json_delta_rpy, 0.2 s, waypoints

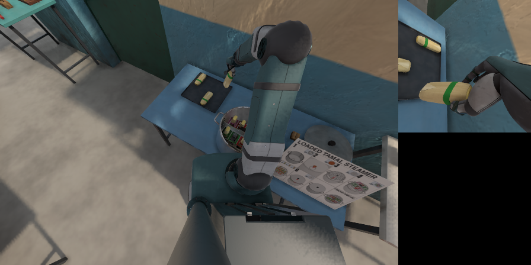R 693 -30 278, 10 -28 -96, 95 32 1, 25, tips 15 19 124, 16 74 125, 6 44 65. Base. Head 0 66. Camera 0 173 890, 41 0 -91, 0 -100 0

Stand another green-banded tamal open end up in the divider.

{"arm": {"position": {"x": -63.1, "y": -39.6, "z": 18.4}, "rotation": {"roll": 8.8, "pitch": 3.3, "yaw": -15.8}, "grip": 0.11, "thumb": {"thumb_x": 0.1, "thumb_y": 5.4, "thumb_z": -0.7}, "index": {"index_x": -0.5, "index_y": -4.4, "index_z": -0.7}, "middle": {"middle_x": 0.0, "middle_y": 0.0, "middle_z": -0.1}}, "head": {"pan": -0.2, "tilt": 0.0}}
